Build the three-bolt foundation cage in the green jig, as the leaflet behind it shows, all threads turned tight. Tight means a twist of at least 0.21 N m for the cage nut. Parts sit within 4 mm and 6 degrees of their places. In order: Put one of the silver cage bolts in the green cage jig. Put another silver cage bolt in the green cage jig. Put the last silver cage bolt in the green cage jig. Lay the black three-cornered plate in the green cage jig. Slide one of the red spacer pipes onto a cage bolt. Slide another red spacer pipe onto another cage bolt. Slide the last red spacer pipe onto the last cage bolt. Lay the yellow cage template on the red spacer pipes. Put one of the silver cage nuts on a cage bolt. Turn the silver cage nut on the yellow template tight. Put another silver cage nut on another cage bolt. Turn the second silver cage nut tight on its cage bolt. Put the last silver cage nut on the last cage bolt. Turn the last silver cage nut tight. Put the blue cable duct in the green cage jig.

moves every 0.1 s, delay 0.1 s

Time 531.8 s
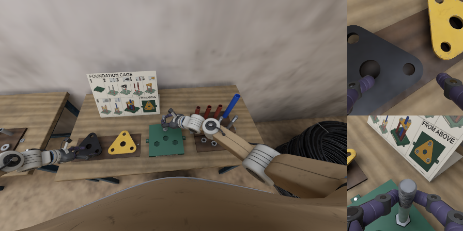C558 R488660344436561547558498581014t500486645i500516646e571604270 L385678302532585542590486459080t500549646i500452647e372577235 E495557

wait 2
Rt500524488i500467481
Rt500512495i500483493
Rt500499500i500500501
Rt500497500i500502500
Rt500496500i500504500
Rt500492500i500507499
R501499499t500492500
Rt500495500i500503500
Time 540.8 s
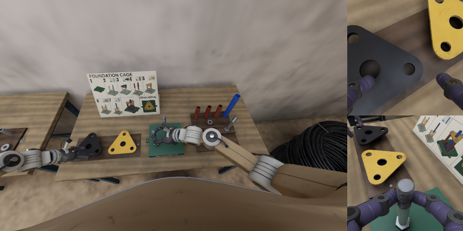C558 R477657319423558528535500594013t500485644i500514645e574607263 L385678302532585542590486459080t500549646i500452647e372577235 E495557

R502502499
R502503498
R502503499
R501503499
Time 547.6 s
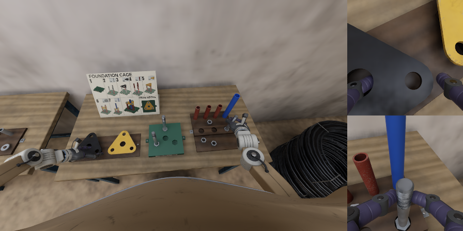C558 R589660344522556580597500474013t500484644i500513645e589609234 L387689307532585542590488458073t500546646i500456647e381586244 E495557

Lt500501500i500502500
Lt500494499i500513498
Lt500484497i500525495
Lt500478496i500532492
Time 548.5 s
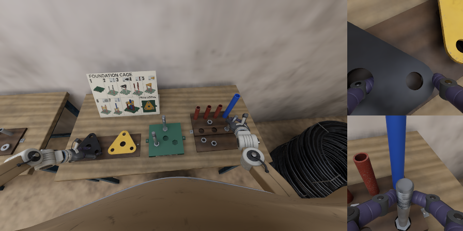C558 R589660344522556580597500474013t500484644i500513645e589609234 L387690306532585541590486458064t500541646i500461646e381586244 E495557

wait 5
Rt500523489i500467481
Rt500517493i500474487
Rt500511496i500483493
Rt500511496i500484493
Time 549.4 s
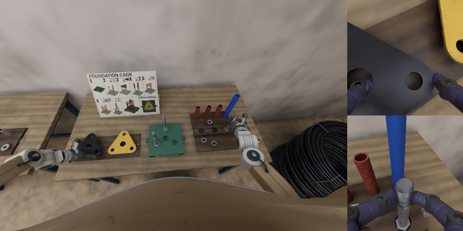C558 R589660344522556580597500474014t500483645i500514645e589609234 L387690306532585541590486459064t500541646i500461646e381586244 E495557

hold
Ri500484493
R500497498
R500486498
R498474498500499501500
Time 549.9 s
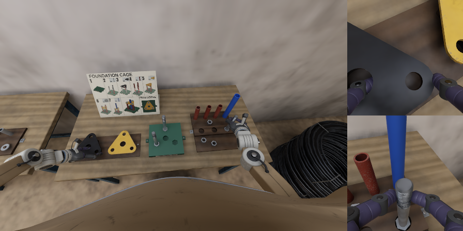C558 R589659344522556580597500474014t500483645i500514645e590608233 L387690306532585541590486459064t500541646i500461646e381586244 E495557

R489469496500495500500t500513495i500482492
R477474492500491500500t500516493i500478489
R463483488500486500500t500519492i500474487e507497491
R453493486501483500500t500522490i500471484e507496491
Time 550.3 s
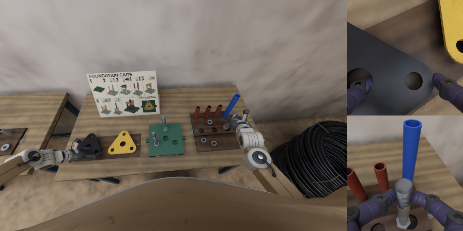C558 R579649341512556582599500486014t500483645i500514645e592607230 L387690306532585542590486459063t500541646i500462646e381586244 E495557

R449499484501481500500t500524488i500467481e505497493
R448499484500480501500t500526486i500464477
R449499485500480501500
R449499485500480501500
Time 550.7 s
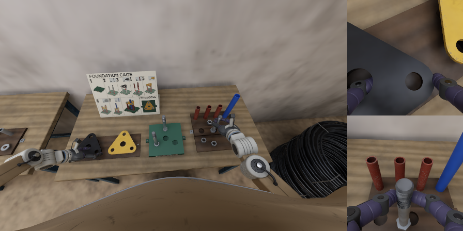C558 R557649335489556582599500513013t500484645i500514645e594607227 L387690306532585541590486459063t500541646i500462646e382586245 E495557

R449499485501480501500
R449498485501480501500
R448499485500480500500
R449499485500481500500e498503515
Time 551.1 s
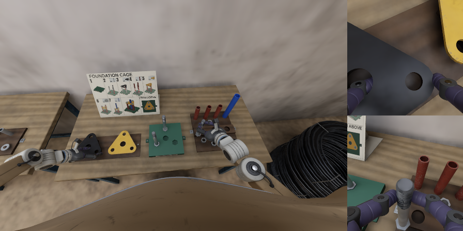C558 R538649330469556577593500537013t500484645i500514645e593607228 L387690306532585541590486459063t500541646i500462646e382586245 E495557

R448499485500480501500e496503518
R451499486500481501500e494503519
R455501487500482501500
R464505489500486500500
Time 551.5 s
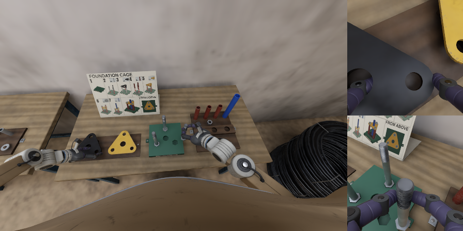C558 R514650323448556565578500563013t500484645i500514645e590609235 L387690306532585541590486459063t500541646i500462646e382587245 E495557

R475510492500490500500
R485512495500493501500
R494507497500496501500
R499501498
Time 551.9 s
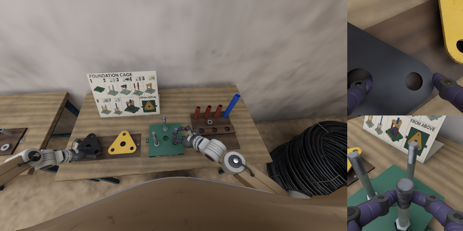C558 R506655321441555559571500571013t500484645i500514645e588609239 L387690306532585541590486459063t500541646i500462646e382586244 E495557

hold
hold
R501498499
hold
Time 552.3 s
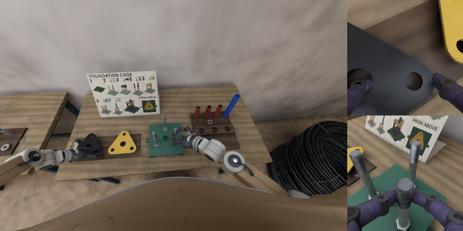C558 R505655321441555558570501571013t500484645i500514645e587609239 L387690306532585541590486459063t500541646i500462646e382587245 E495557

R501499500501497500500
R502501500501494500500
R502503500500495501500
R502503499
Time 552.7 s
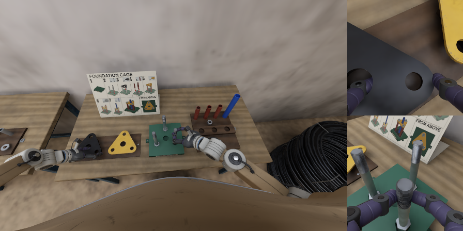C558 R505656321438555555567500575013t500484645i500514645e589609241 L387690306532585541590486459063t500541646i500462646e382586244 E495557

R501502498
R501502498
R501503498
R502503499
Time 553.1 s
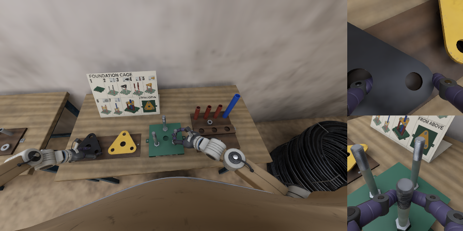C558 R505658321437555555566501575013t500484645i500514645e589609242 L387690306532585541590486459063t500541646i500462646e382587244 E495557

R502503499
R501502499
R501502499
R501502499
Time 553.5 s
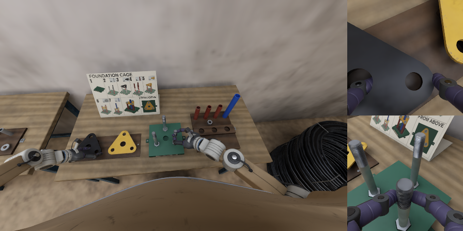C558 R505660321437555555566501575013t500484645i500514645e588609242 L387690306532585541590486459063t500541646i500462646e382587244 E495557

hold
hold
R501498499
hold
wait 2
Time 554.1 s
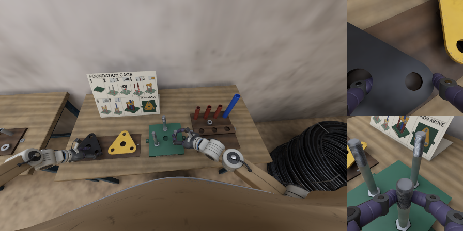C558 R505660321437555555566501575014t500484645i500514645e588609242 L387690306532585541590486459063t500541646i500462646e382587245 E495557

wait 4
Rt500525487i500466479
Rt500512495i500482492
Rt500499500i500500501
Rt500498500i500502500
R501499499t500496500i500504500
Rt500497500i500504500
Ri500503500
Ri500504500
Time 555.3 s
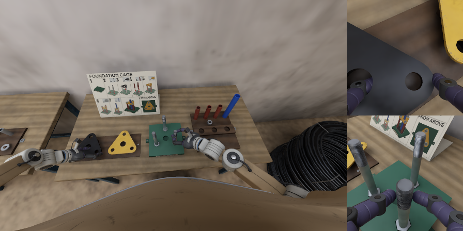C558 R505660321437555555566501575024t500479645i500519646e588609242 L387690306532585541590486459063t500541646i500462646e382587245 E495557

Rt500498501i500504501
hold
Rt500498501i500503501
hold
Rt500499500
Rt500499500
R505494495 L501491499
R511486490 L501483499
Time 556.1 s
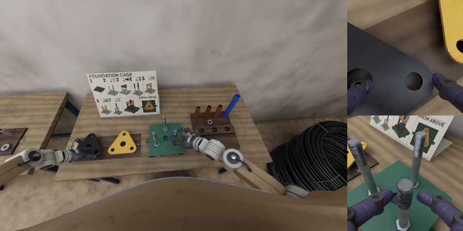C558 R505660321437555555566501575030t500476646i500523647e589609241 L387690306532585541590486459063t500541646i500461646e381586244 E495557

R517478485 L503476500
R521472484t500499500i500501500 L505475499
R523474492500502500500t500491500i500509500 L514472501
R525481507500505500500 L524472502
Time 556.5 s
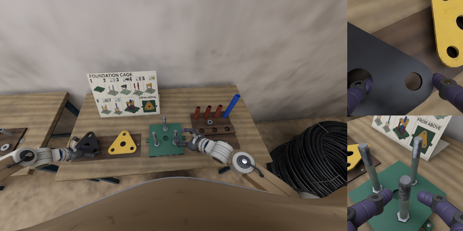C558 R512651316437555555566501575032t500475646i500524647e598606236 L389682306532585541590485459063t500541646i500461647e376581238 E495557

R527492523500508500500 L534473504
R529499535501511500500 L539474504
R530505540500513499500 L542474505
R529509540500512499500 L543474505
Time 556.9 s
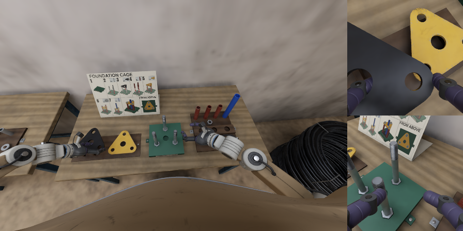C558 R522648325444555561574500567048t500467646i500532647e599606238 L401674308532585541590485459063t500541646i500461647e373579235 E495557

R529512540500512500500 L543474504e501500505
R530514540500513500500 L543473504e503502508
R529515537500512499500 L542474504e505505510
R528515536500511499500 L543474505e508507512
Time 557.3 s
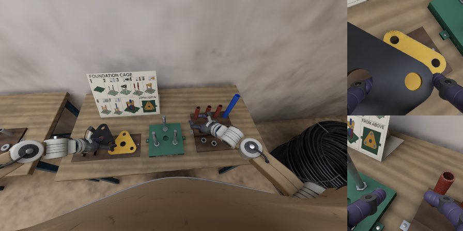C558 R535655344457556571586500552048t500467646i500532647e595607247 L420663310532585541590485459063t500541646i500461647e374580237 E495557

R524512531500510500500 L543474504e510509515
R518509524500508500500 L543473505e513510518
R511505513500505499500 L543475504e516511521
R506501504 L543476504e524519519
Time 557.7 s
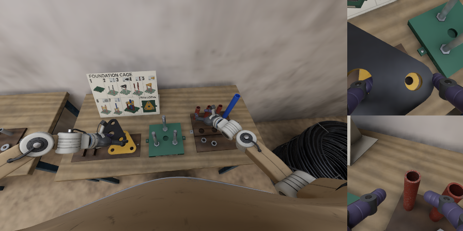C558 R543660356466556576591500541048t500467646i500532647e591607253 L437654313533585541590485459063t500541646i500461647e379584243 E495557

R502499500500501500500 L545478504e540534513
L545482504e556543507
L545487504e560538507
L547491504e557527512
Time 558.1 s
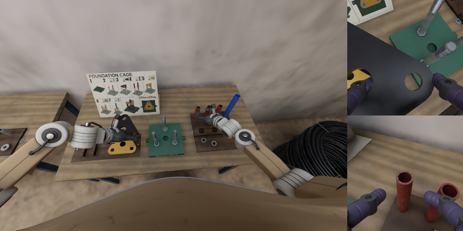C558 R544660357467556576592500539048t500467646i500532647e591607253 L453648315533585542590485459063t500541646i500461647e392595246 E495557

L546494505e549517514
L545496505e548514509
L546498504e551514501
L546498503e548511497
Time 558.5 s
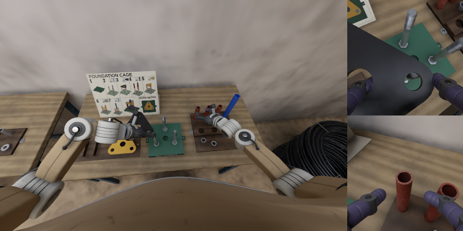C558 R544660357467556576592500539048t500467646i500532647e590607253 L473646318533585541590485459063t500541646i500461647e418605249 E495557

L545498503e539506499
L542498503e529502503
L536499503e518498508
L529500502e509495512
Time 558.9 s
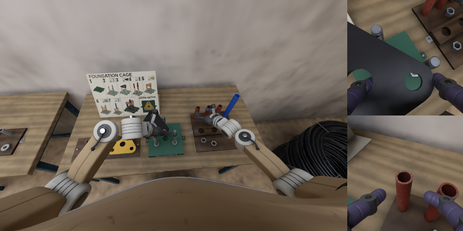C558 R544660357467556576592500539048t500467646i500532647e590607253 L491647320533585541590485459063t500541646i500461647e431606251 E495557

L522502501e503494514
L517503500e502495513
L510502500e502496510
L504499499e501498505
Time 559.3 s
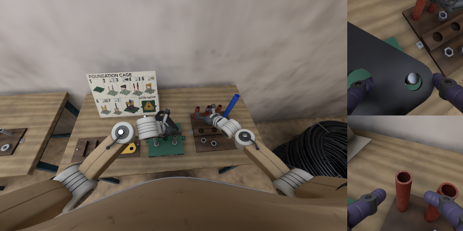C558 R544660357467556576592500539048t500467646i500532647e590607253 L501649321532585541590485459063t500541646i500461647e432605255 E495557

Le500499503
hold
L498497498501501502500
hold
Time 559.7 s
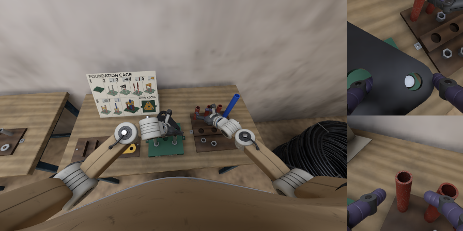C558 R544660357467556576592500539048t500467646i500532647e590607253 L501649322533585541590485459063t500541646i500461647e432605255 E495557

hold
R498499499
hold
hold
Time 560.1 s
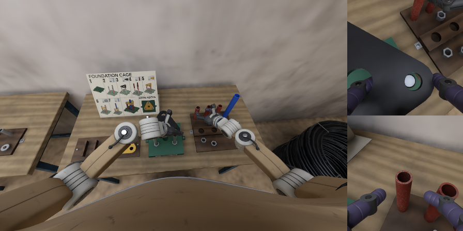C558 R543660357467556576592500539048t500467646i500532647e590607253 L501650322533585541590486458063t500541646i500461647e432605255 E495557

hold
L499497499500499502500
L499498500499499503500
L499499500499499504500
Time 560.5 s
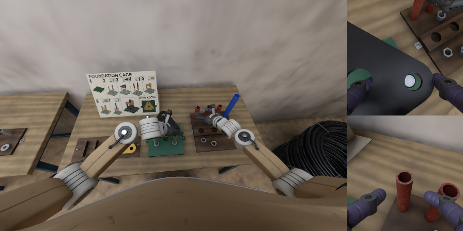C558 R543660357467556576592500539048t500467646i500532647e590607253 L501650322532586541590486459063t500541646i500461647e433605255 E495557

L498500499
L498502499
L498503499
L499502498
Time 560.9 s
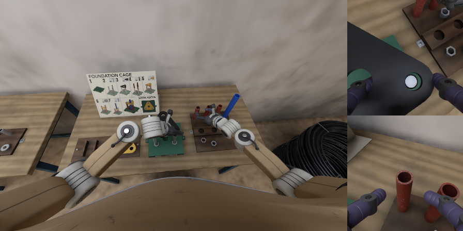C558 R543660357467556576592500539048t500467646i500532647e590607253 L501651322530587540591487460063t500541646i500461647e433604256 E495557

L499501498
L499502498
L499502499
L499500499
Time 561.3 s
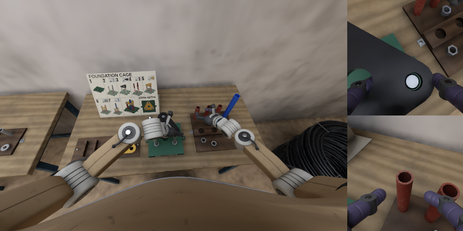C558 R543660357467556576592500539048t500467646i500532647e590607253 L501654322530587540591487460063t500541646i500461647e432604257 E495557

hold
hold
hold
hold
L498496498502500502500
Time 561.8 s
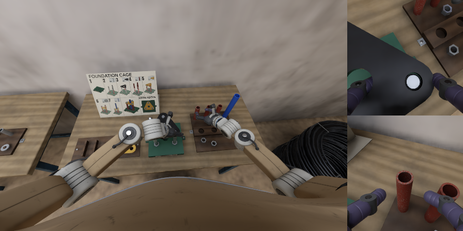C558 R543660357467556576592500539048t500467646i500532647e590607253 L501655322530587540591487460063t500541646i500461647e432604257 E495557

L498495498
hold
hold
L499496498
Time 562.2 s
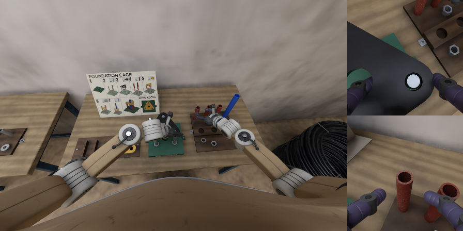C558 R543660357467556576592500539048t500467646i500532647e590607253 L501655322529587540591488459063t500541646i500461647e432604257 E495557

hold
R499499500t500501500i500499500 L499498498
R496502505t500507498i500491498 L499506498
R492506512t500505500i500495500 L499516498
R492508514t500504499i500495499 L499525499
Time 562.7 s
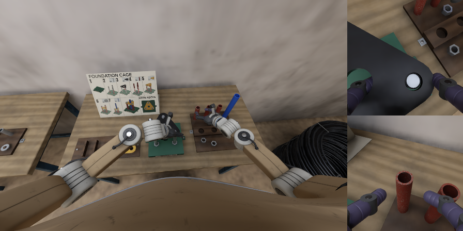C558 R542661359467556576592500540040t500471645i500528646e587607256 L501657322529587540591488459063t500541646i500461647e431604257 E495557

R493507513t500513497i500482495 L498531499
R495505509t500504499i500493499 L498532498
R495504507t500510498i500485496 L499533497
R497503504t500493502i500511503 L499531498
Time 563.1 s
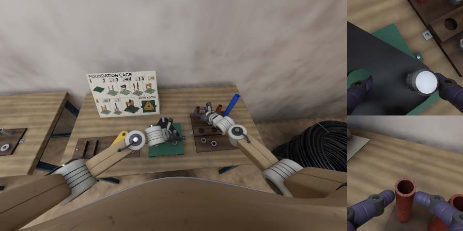C558 R540665364467556576592500540021t500479644i500517644e583606261 L501671322529587540591488459063t500541646i500461647e433603258 E495557

R498501502t500497502i500506503 L499529498
Rt500504499i500494499 L499524498
Rt500517495i500476491 L499517498
Rt500524490i500464482 L499512499
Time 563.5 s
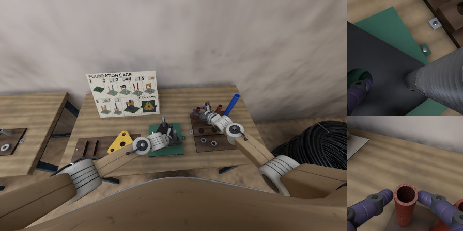C558 R539666365467556576592500540022t500479645i500518645e582606262 L501684322530587540591488459063t500541646i500461647e437603258 E495557

Rt500524489i500466481 L499508498
Rt500525488i500465480 L499503498
R500499498i500473484 L499499498
Rt500510495i500483490
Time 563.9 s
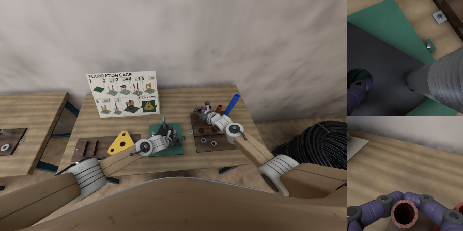C558 R539666366467556576592500539000t500492641i500503640e582606262 L501688321530587540591488459063t500541646i500461647e440603258 E495557

Rt500510497i500485493
Rt500507499i500489496
Rt500504500i500493498
Rt500501500i500497500 L500498499500500500500t500483497i500526494
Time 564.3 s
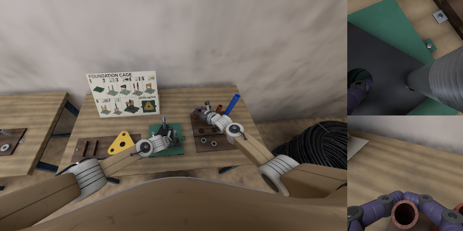C558 R539665366467556576592500539000t500491643i500504642e582606262 L501688321530587540591488459063t500541646i500461647e440603258 E495557

Rt500500501i500499501 Lt500494499i500509499
Rt500499501i500501501 Lt500501500i500499500
Rt500499501i500501501 Lt500503500i500498500
Ri500501501 Lt500505500i500497499
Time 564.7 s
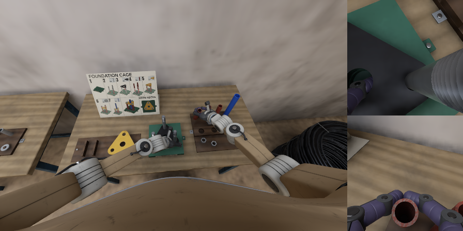C558 R539666366467556576592500539000t500489644i500506644e582606262 L501688322530586540590487460070t500543646i500456647e440602259 E495557

Rt500499501i500501501 Lt500507500i500495499
Li500494499
Ri500501500 Li500495500
Li500498500
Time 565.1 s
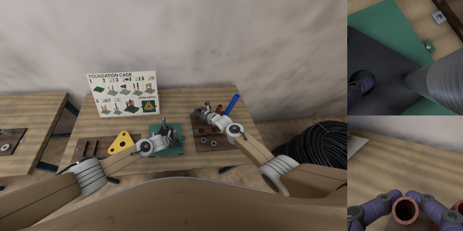C558 R539666366467556576592500539004t500488646i500508646e582606263 L501688322530587540591488459082t500549646i500451646e440603259 E495557

Rt500499500 Li500501500
Li500501500
Ri500501500
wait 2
L498492498
L498485497e489500501
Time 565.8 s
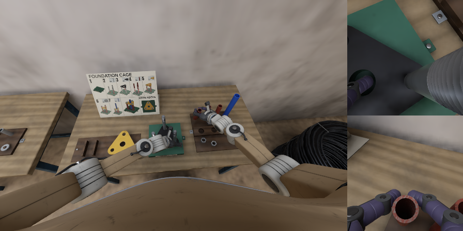C558 R539666365467556576592500539008t500486646i500511646e582606263 L501687322530587540591488459083t500550646i500451646e439603258 E495557

L498482496e487500501
R499496499 L498481497501500500500
R499485499 L498474497504499500500
R499472498i500501500e511500497 L499464497507498500500
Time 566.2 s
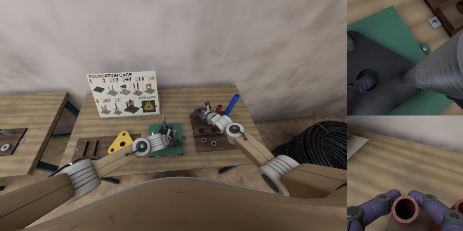C558 R539664365467556576592500539007t500486646i500511646e583606262 L500679321529586543591489460083t500550646i500451646e433604257 E495557

R496463497t500497500i500505500e513499496 L499454496511497500500
R492458496500498500500 L498446495513497501500
R489462495500497500500 L498453495511497500500
R493479497 L499475497506498500500e491496507
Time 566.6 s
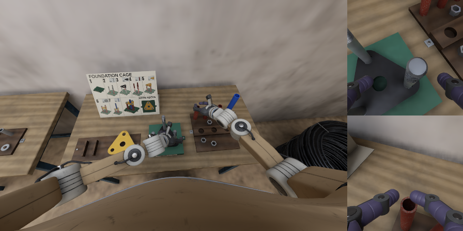C558 R537649364466556575591500541014t500484646i500515646e588606260 L500660320527578556592495462083t500550646i500451646e424604256 E495557

hold
hold
hold
hold
